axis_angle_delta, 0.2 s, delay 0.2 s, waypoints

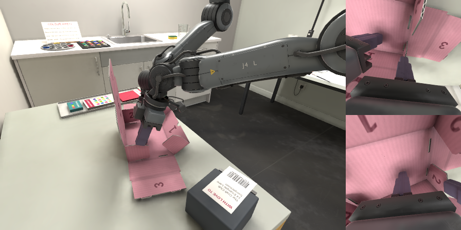R 350 -1 17, 19 32 -93, -6 95 31, 0. L 362 83 79, 34 1 -94, -5 100 0, 0. Base. Camera 379 541 441, -21 -83 -51, -98 22 4

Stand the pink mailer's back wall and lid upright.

right position: -0.7 -0.3 0.4; rotation: -0.76 -0.19 -0.62 0.2; gripper: 3.2
left position: -0.5 0.2 -1.1; rotation: 0.88 0.44 0.18 0.2
base: 0.0 0.0 0.0
